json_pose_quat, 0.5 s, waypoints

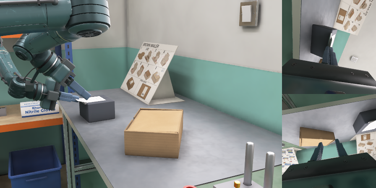R 436 -105 158, 70 -9 -71, 14 99 1, 40. L 513 125 86, 94 -16 -31, 31 -5 95, 0. Base. Camera 39 -926 358, 59 78 -22, 80 -60 -1
{"right": {"position": [0.436, -0.105, 0.158], "rotation": [0.380, 0.068, 0.922, -0.024], "gripper": 0.040}, "left": {"position": [0.513, 0.125, 0.086], "rotation": [0.448, 0.617, 0.524, 0.379], "gripper": 0.000}, "base": [0.000, 0.000, 0.000]}

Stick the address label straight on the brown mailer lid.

{"right": {"position": [0.436, -0.106, 0.158], "rotation": [0.380, 0.068, 0.922, -0.023]}, "left": {"position": [0.495, 0.128, 0.148], "rotation": [0.447, 0.618, 0.525, 0.379]}}
